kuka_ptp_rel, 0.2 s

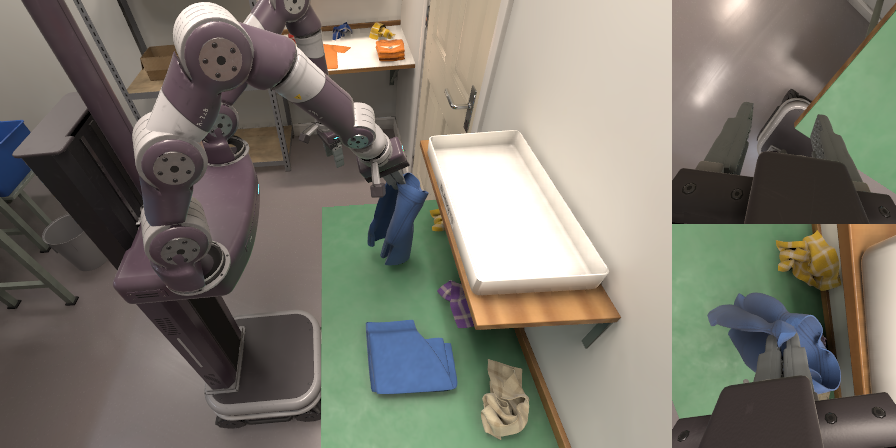R joints -21 18 10 111 30 13 -99, 489 2 1093, 42 28 -86, 90 -4 43, 7. L joints 29 45 -5 133 -50 -1 44, 353 349 915, 10 5 -99, 40 -92 0, 59. Torso joints 770. Base. Camera 347 -638 1653, -1 68 -73, 100 -6 -7

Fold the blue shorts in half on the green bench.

R: PTP_REL {A1 0.60, A2 1.79, A3 -0.73, A4 -2.09, A5 -1.26, A6 1.10, A7 0.83}
R: GRIP(4.3)
L: PTP_REL {A1 0.05, A2 0.16, A3 -0.22, A4 0.05, A5 -0.09, A6 -0.01, A7 0.04}
SET_base({forward -10.6, left 0.5, turn_left -0.05})
